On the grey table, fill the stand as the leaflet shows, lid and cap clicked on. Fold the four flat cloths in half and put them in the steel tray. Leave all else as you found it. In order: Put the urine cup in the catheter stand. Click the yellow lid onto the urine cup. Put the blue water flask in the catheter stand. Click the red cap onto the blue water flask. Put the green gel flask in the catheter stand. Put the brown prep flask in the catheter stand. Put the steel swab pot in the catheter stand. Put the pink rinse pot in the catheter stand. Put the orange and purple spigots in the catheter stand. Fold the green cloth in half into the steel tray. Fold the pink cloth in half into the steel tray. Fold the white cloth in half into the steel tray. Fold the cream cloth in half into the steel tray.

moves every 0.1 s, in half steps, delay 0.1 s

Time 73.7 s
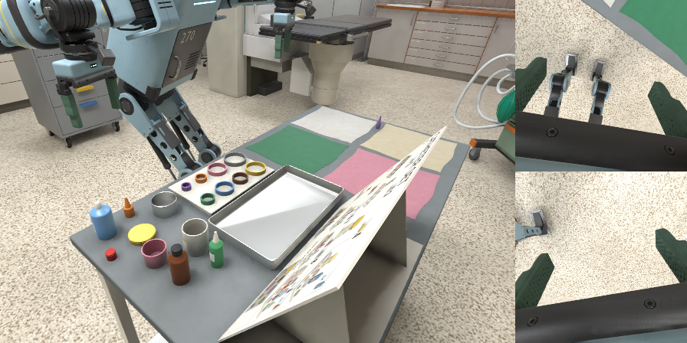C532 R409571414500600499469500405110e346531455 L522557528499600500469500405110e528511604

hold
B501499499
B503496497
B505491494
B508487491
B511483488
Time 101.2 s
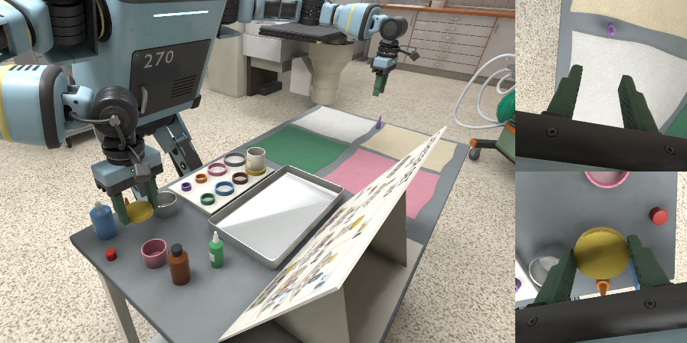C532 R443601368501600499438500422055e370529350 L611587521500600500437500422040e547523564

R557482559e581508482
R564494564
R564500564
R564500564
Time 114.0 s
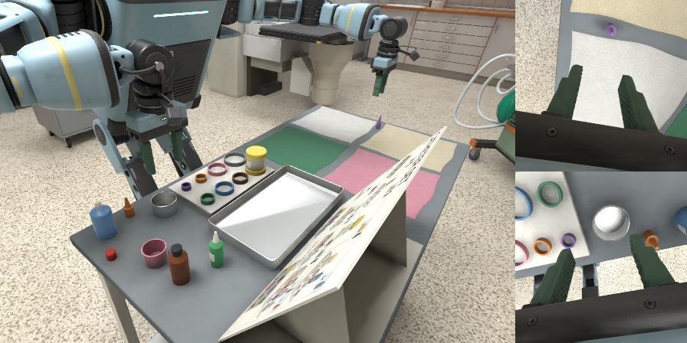C532 R450588389501600500438501422060e388531346 L611587521500600500437500422040e547524564

R425500445
R424500444
R426502442
R431514448501500502500
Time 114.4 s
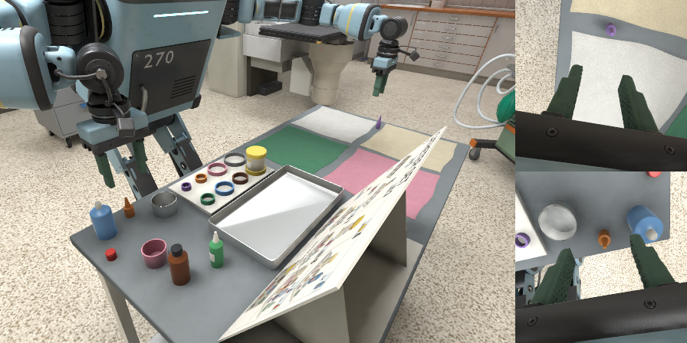C532 R434588377501600500438500422060e363526352 L611587521500600500437500422040e547524564

R442534455
R460554468
R482566484
R496564495
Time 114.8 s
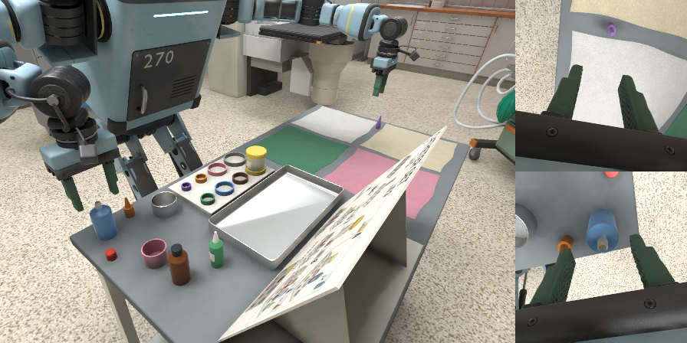C532 R423597368500600500438500422060e349521359 L611587521500600500437500422040e547524564

R500556500
R501542502
R500530500
R500518500
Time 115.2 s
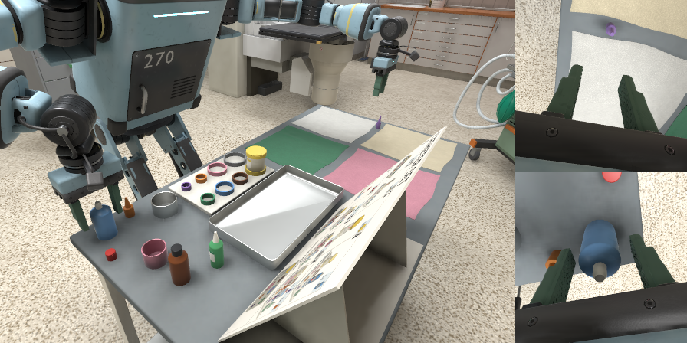C532 R423608368500600500438500422060e351524357 L611587521500600500437500422040e547524564

R500508500
hold
hold
R500500500500500500496
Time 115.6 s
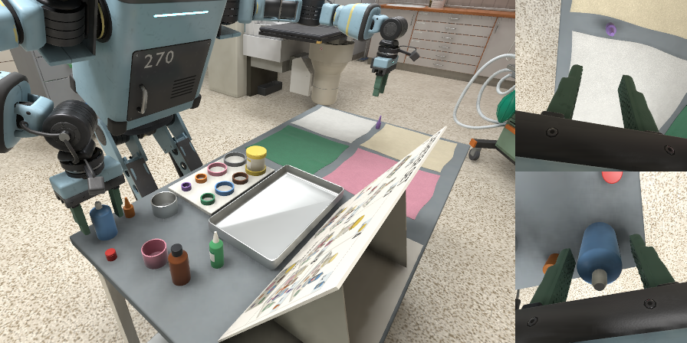C532 R423609368500600500438500422060e352525357 L611587521500600500437500422040e547524564

hold
R500500500500500500496
hold
R500500500500500500496
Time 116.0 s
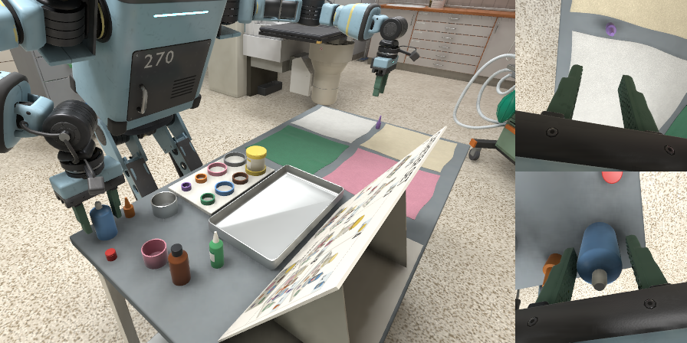C532 R423609368500600500438500422052e352525357 L611587521500600500437500422040e547524564

hold
R500500500500500500496
hold
R500500500500500500496
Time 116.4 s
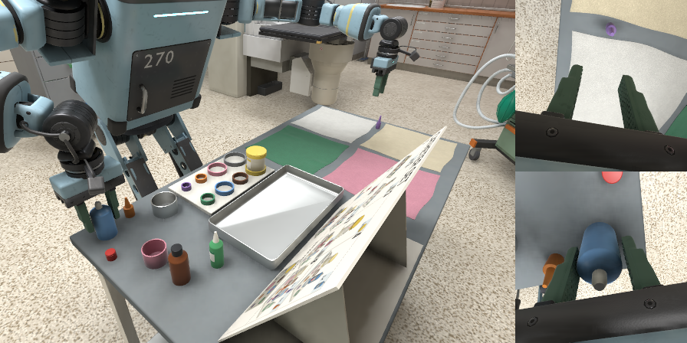C532 R423609368500600500438500422044e352525357 L611587521500600500437500422040e547524564

hold
R500500500500500500496
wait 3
R500486500
R500472500
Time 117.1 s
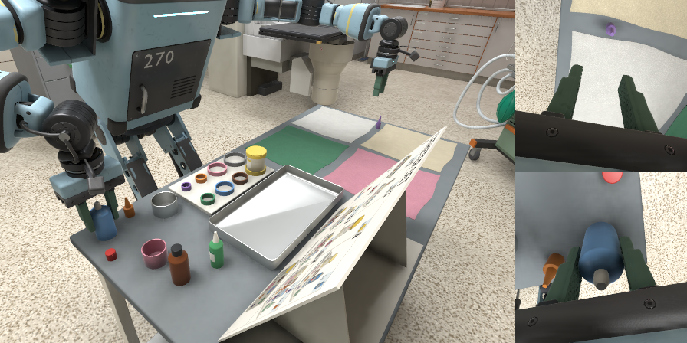C532 R423609368500600500438500422040e352525357 L611587521500600500437500422040e547524564

R500456500
R503444503
R519440513
R539444525
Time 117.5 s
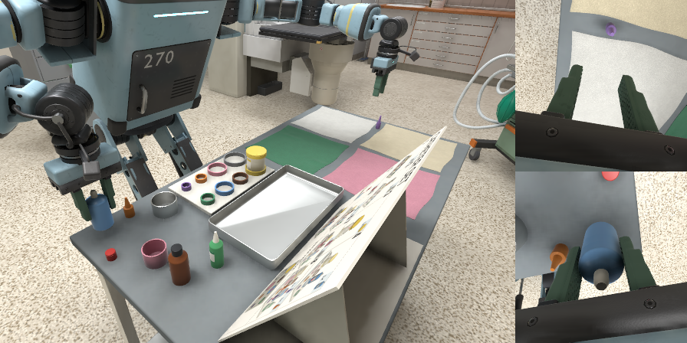C532 R423601368500600500438500422040e350522358 L611587521500600500437500422040e547524564

R561466535e563520466
R576488544e592524457
R578498547e600530461
R579500548e606532468
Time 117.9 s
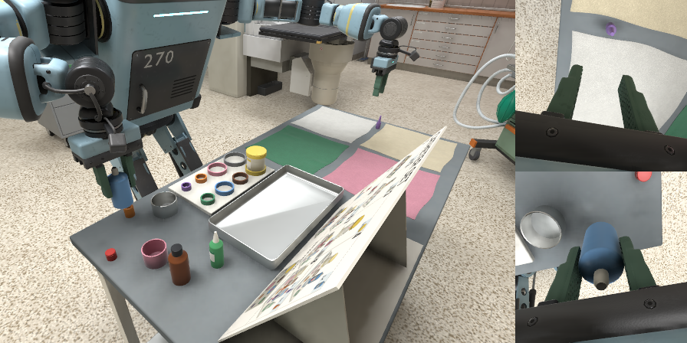C532 R435593376500600500438500422040e362526352 L611587521500600500437500422040e547524564

R578502550
R579500548
R578498547
R579498548
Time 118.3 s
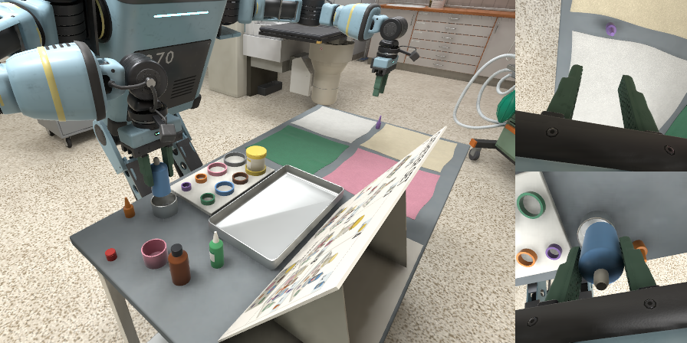C532 R452593386500600500438500422040e386533347 L611587521500600500437500422040e547524564

R578500550
R577500548e601514515
R579500548e600508520
R575504546e591508525
